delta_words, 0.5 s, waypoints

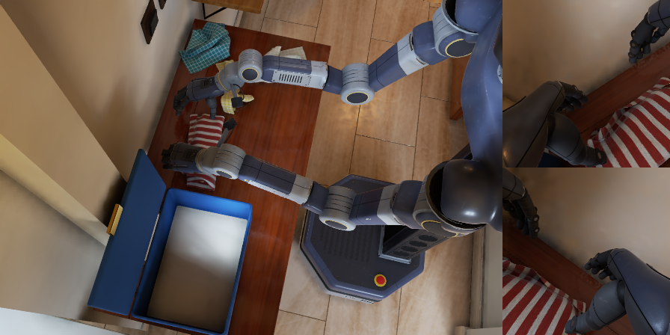R -142 1157 636, -24 95 -19, -97 -24 2, 87, tips 15 -4 125, 21 97 126, 4 97 126, -13 95 122, -27 96 107. L -158 1155 488, -10 98 18, 95 15 -28, 82, tips 15 2 124, 21 -96 126, 4 -94 126, -12 -95 122, -28 -97 106. Base. Camera 1233, 2 93 37, 100 -2 0

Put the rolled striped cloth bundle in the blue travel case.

R right 23 up 13 near 8 tipright 4 open 5t500497500i500503499m500503500r500506499l500505498 L right 20 up 12 near 9 tipnear 2 tipright 7 open 4t500502500i500499500m500496499r500497499l500499500 B500500500
